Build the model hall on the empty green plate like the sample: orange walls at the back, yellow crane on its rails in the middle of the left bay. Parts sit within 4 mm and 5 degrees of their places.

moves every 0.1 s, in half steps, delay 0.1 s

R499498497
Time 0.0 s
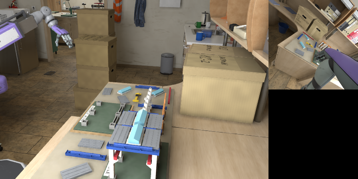C523 R387583639500600500595500470093t515490622i521603619m504605623r487605619l472601598e345542625

R499494497
R499484497e501486503
R501468498e501470503
R501452498e501454503
R501440498e502446505
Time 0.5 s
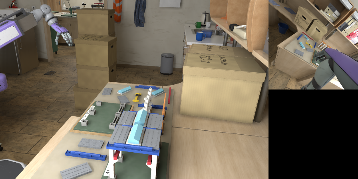C523 R387579639500600500595500470093t515490622i521603619m504605623r487605619l472601598e345539625

R499438497e501442503
R499444497e501446503
R499448497e499450502
R499452497e501454503
R499452497e501454503
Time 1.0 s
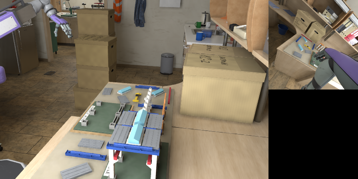C523 R387565639500600500595500470093t515490622i521603619m504605623r487605619l472601598e345526625

R501450498e501452503
R501452498e501454503
R499460497e501462503
R499474497e499474502
hold
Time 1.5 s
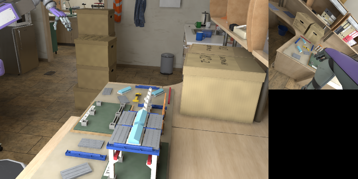C523 R387555639500600500595500470093t515490622i521603619m504605623r487605619l472601598e345515625

hold
hold
hold
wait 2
Ri499500500m500496501r500499500
Ri497500500m500479500r500485503l500495503
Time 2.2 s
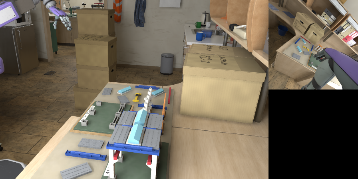C523 R387554639500600500595500470093t515490622i521603619m504605623r487605619l472601598e345513625

Ri496500500m501449487r500456498l502473507
Ri495500500m502442471r503435474l506447497
Rm502456469r504444459l509441476
Rr504470465l508459469
Rr502490479
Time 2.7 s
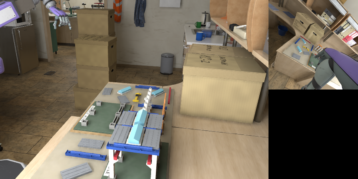C523 R387554639500600500595500470068t515490622i516603619m506542596r490536592l478543591e345513625

Rm500496493l502495491
Rr500499495l501499498
R505496491l501499498
R513496482t500502500i500499500r500500498l502499496
R532506461500498500500t500505500i500496501
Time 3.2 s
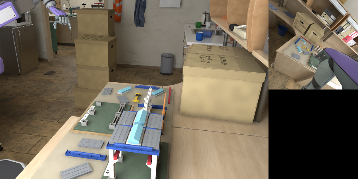C523 R388554638500600500595500470065t515490622i515603619m506536587r491532579l481533574e345513625

R552522443t500508500i500493502
R568538429500496500500t500510500i500491503
R576546424t500511500
R580550424501496498500t500511500i500494501
R583552427t500511500i500494501
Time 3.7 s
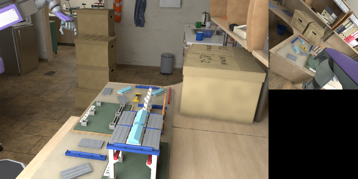C523 R402562624499600500596501472047t515503622i515593621m506536587r492532578l482532571e355518613

R587554428501496498500t500510500i500492501
R588554431t500507500i500492501
R588552431500496500500t500505500i500491501
R590552432t500504500i500490501
R591552434t500504500i500489500
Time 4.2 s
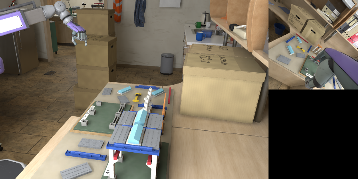C523 R422575608499600500597501475029t515515622i516582623m506536587r492532578l482532571e372529599

R591550436499498497500t500505500i499490500
R591548436499496497500t500506500i499494500
R591548434t500506500i500497500
R593546435501498498500t500499499i500494499m500500499l501500499
R593546435501498498500t501513496i502482496m500499497r500499497l501500497
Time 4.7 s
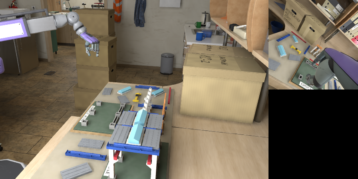C523 R444587593499600500597501477016t515522622i515571623m506536587r492532578l482532571e392539587

R594546433t500503500i500501500m500501500r499500500l501500500
R592544432501498498500t500502501m500500501
R591544430501496498500i499510502r500500501
R591542430
R590542427
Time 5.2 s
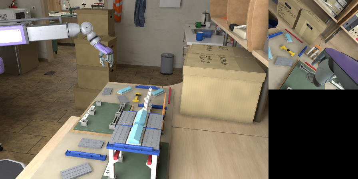C523 R467598577499600501598501479013t515525622i515570623m506536587r491531578l482532571e412548574

R590540427498498499500
R589542425
R587540424499498497500
R585540423501498498500
R581540422
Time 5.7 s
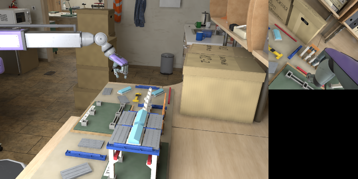C523 R488609559499600500598501481013t515525622i515570623m506536587r492531578l482532571e433557559

R571538431
R556532442
R532520467
hold
R499498497
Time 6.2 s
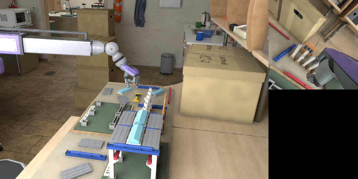C523 R502617546499600500598501482013t515525622i515570623m506536587r492531578l482532571e449565546

hold
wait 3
R496494499
hold
hold
R497496497500498500500
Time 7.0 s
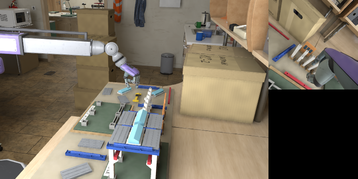C523 R502617546500600500598500481013t515525622i515570623m506536587r492531578l482532571e449565546

hold
hold
B503500500
B513500500
B527500500
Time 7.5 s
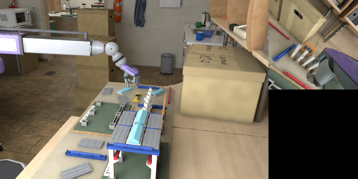C523 R502616546500600500598500482013t515525622i515570623m506536587r492531578l482532571e449565546

R503502499 B539500500
B542499500
B539499500
B528500500
hold
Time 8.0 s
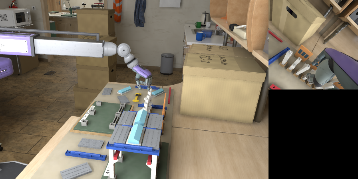C523 R519617540499600500598501482013t515525622i515570623m506536587r492531578l482532571e466565540

hold
hold
hold
hold
hold
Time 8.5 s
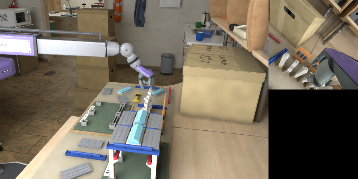C523 R522616540500600500598500482013t515525622i515570623m506536587r492531578l482532571e469565539

hold
hold
R503520499
R507542498
R507558498
R503556499t500503500i500497500
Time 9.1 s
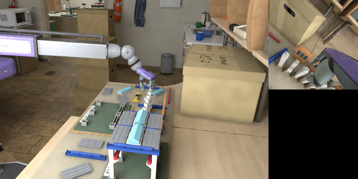C523 R523620540499600500598501482013t515525622i515570623m506536587r492531578l482532571e470568539

R498544499t500505499i500493499m500500499r500500499l500500499
R498530499t501510497i501489498m500499497r500499496l501500498
Rt500501500i500498500m500501500r500500499l500501500
R498502499t500504499i500497499m500500499r500500499l501500500
Rt500507498i501493499m500499496r500499496l501500497
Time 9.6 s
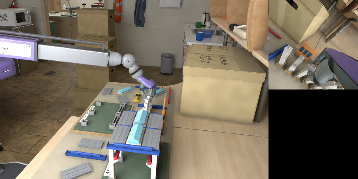C523 R523630540500600500598500482002t516532621i516562622m506536585r492531577l482532569e470577539

Rt501514495i502486496l502499496
Ri502488497m501498496
Rt501514496i502486496m501499496r500499496l502500496
Rm500499496r500499496l501500496
Rm500499496r500499496
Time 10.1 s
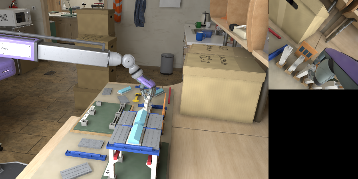C523 R523630540500600500598500482000t515534620i516560622m507534581r492530573l483531565e470577540

Rm500499496r500499496l501499496
Rt502514495i502485496m500499496r500499496l501500496
Rm500499496r500499496
R496496499m500499496r500500496l500500498
R496494499
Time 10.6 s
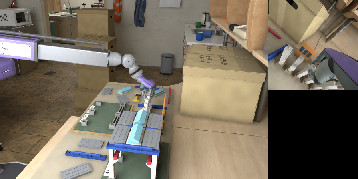C523 R523630540500600500598500482000t515534621i516559622m507533574r492528567l483531559e470577540

R499490497i502487496m500500497r500500497l500500499
R499484497
R498472499
R496458500
R484448509
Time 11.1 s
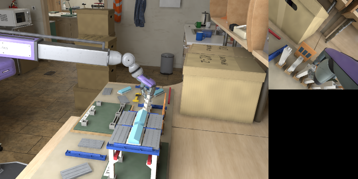C523 R523628539500600500598500482000t515534621i516559622m507532571r492528564l483531557e470575539

R468446522
R441454542
R418464559
R402476567
R395482567
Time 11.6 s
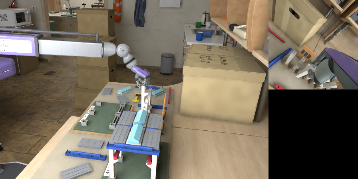C523 R514618547500600500598500482000t515534621i516559622m507532571r492528564l483531557e461566546

R392486564
R389488561t503515494m500500499r499501498
R387488555
R386492553
R383494548
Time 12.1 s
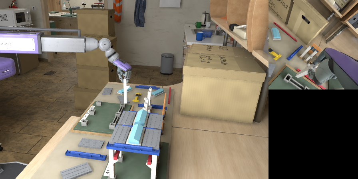C523 R489615562500600500598500482000t516534621i516559622m507532570r492529564l483531557e436563558

R382498545
R383500539
R387504534
R403510525
R425514518
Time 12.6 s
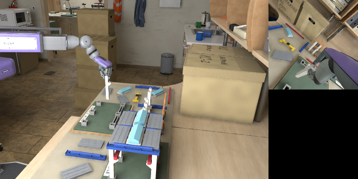C523 R461615572500600500598500482000t516534621i516559622m507532570r492529564l483531556e409563566

R456518509
R480518503
R494512500
hold
hold
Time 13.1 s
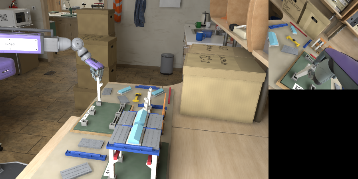C523 R451619575500600500598500482000t516534621i516559622m507532570r492529564l483531556e399566568

hold
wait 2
R501500498
hold
hold
R499498497
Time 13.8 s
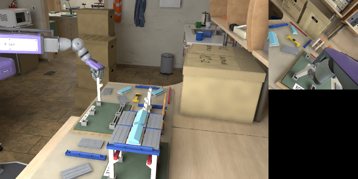C523 R451619575500600500598500482000t516534621i516559622m507532570r492529564l483531556e400566568

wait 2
R499500497
R499504497502502501500
R497508497503504503500
R496510499
R498512499
R498512499
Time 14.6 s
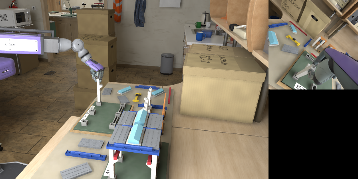C523 R451621575498600501598502481000t516534621i516559622m507532570r492529564l483531556e400567568

R499510497
R499510497
R499510497
R498510499
R498510499
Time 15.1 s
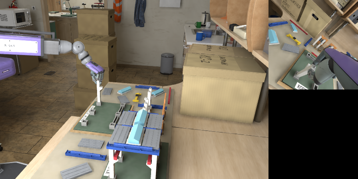C523 R451624575498600501598502481000t516534621i516559622m507532570r492529564l483531556e400570568

R498512499
hold
R499504497
hold
hold
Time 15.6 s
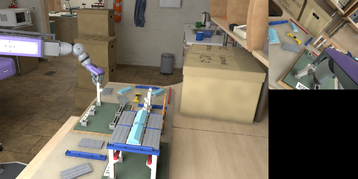C523 R451626575498600501598502481000t516534621i516559622m507532570r492529564l483531556e400572568

R498498499i502489497r500500499
Rt501507498i501494499
Rt500499500i499500500r499500500
Ri500501500r499500500
Ri500501500r500500499
Rt500499500i500501500r500500499
Ri499501500
Rt500495500i499506501m500500502r500500501l500500502
Rt500494500i499507501m500501508r500500505l500500506
Rt500496500m500501506r500501509l500499507
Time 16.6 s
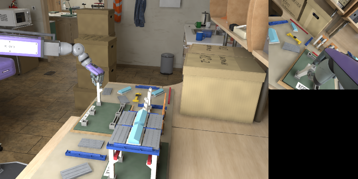C523 R451626575498600501598502481002t515530621i516562622m507532570r492529564l482531557e400572568

Rm500502510l500500506
R501484498t500501500m500502506l501500506
R501462498m500502506r499502505l500502507
R508440495498500499500t500499501i500502500m499502506l500502506
R519428490
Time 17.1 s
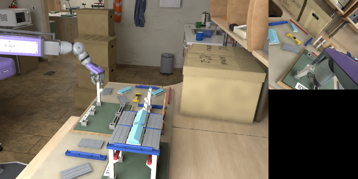C523 R451624575498600501598502481010t515527621i515568623m507535582r492530574l482531566e400570568

R544430480496500500500r500500501
R570442467493500502500t500499500
R594458456491500501500
R603474449489500500500
R602486447489498500500
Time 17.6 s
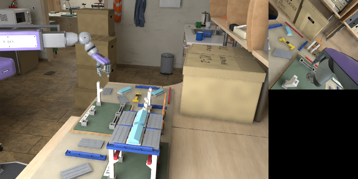C523 R464609569497600497598502481013t515525622i515570623m506536586r491531578l482532570e413558565

R602494440489498500500
R599500437489498500500
R598504434489500500500
R595508431490500498500
R595510429490500498500
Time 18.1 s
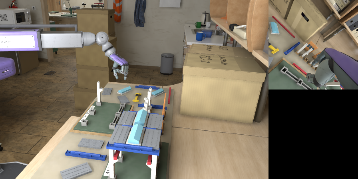C523 R488608555496599488598502482013t515525622i515570623m506536586r491531578l482532570e437557558

R592514426490500498500
R589518425489500500500
R584526425490498498500
R580532426490498498500
R565538437492498499500
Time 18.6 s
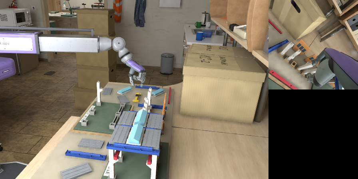C523 R510613538495598480598501482013t515525622i515570623m506536586r491531578l482532570e459561546

R546540451
R525534473496500499500
R509526486
R499516497
R496506499
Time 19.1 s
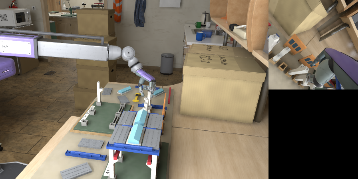C523 R521621528496597476598500482013t515525622i515570623m506536586r491531578l482532570e470570540

hold
hold
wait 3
R497496501
hold
hold
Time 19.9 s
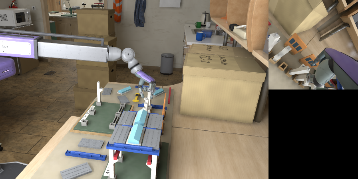C523 R521623528496597476598500482013t515525622i515570623m506536586r491531578l482532570e470571540

hold
R496516499502500501500
R496534499t500502500i500497500
R496542499t500503499i500495499
R496532499t500508498i501489499m500499499r500500498l501500499
R496516499t500502500i500499500m500500501r500500499l500500501
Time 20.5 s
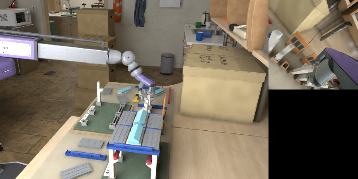C523 R521628528496597476598500482011t515526622i515568623m506536586r491531578l482532570e470575540

Rt500504499i500497499m501500500r500500499l501500500
R498498499t500498501i500504501m500501501r500500501l500500502
Rt500499501i500499500
Rt500502501i500501500
Rt500504501i500498500r500500499
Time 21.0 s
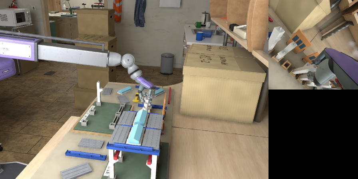C523 R521630528496597477598500482007t515529622i516565623m506536587r491531579l482532570e470577540

Rt500506500i501496499
Rt500506500i501495499
Rt500505500
Rt501505498i500498500m500499499l500501499
Rt502511495i501492498m501498496r500499496l501500497
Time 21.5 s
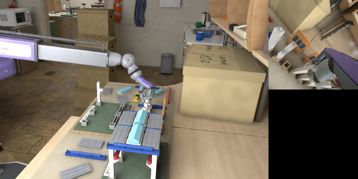C523 R521630528496597477598500482000t515534623i516562622m506537587r491531579l482532571e470577540

Rt502516493i502485496l502499496
Rt501514494m500498496r500499496l502499496
Rm500498496r500499496l502500496
Rm500498496r500499496l501499496
Rm500499496r500499496l501499496
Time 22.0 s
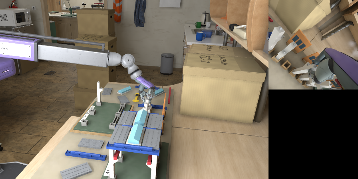C523 R521630528496597477598500482000t515536621i516562622m506534582r492530574l483531565e470577540

Rm500499496r500499496l501499496
R498496499m500499496r500499496l501500497
R498494499m500499496r500499496l500500497
R498490499m500499496r500499496
R498488499
R498480499m500500497r500500496l500501499
